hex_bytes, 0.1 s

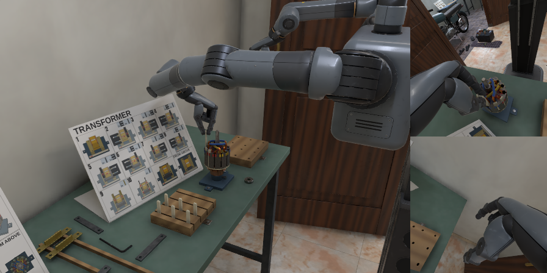R 210 387 1470, 0 100 0, -81 0 59, 50, tips 16 1 124, 28 91 126, 6 44 75, -13 40 66. L 3 513 1152, 3 97 -24, -94 -5 -33, 0, tips 16 -36 123, 24 -51 125, 6 -45 64, -14 -43 56. Base. Camera 704, 0 42 91, 100 0 0

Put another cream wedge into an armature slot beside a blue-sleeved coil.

8008008008008008007A88008008008008008008008008008008008007F67FF822800800800FFF800800800800800800800800800800800800800800800
